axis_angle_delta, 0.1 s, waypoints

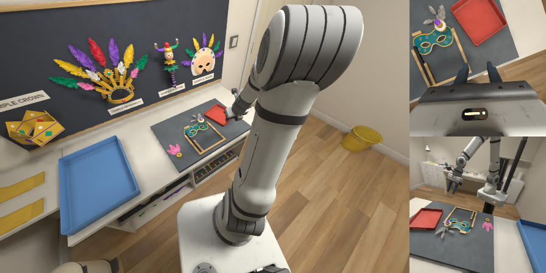R 520 -151 177, 45 -3 -89, 8 -99 7, 42. Camera -2 132 708, 62 -15 -77, -24 -97 0

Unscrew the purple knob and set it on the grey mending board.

position: 8.5 7.6 -1.2; rotation: -0.07 0.85 0.52 16.9
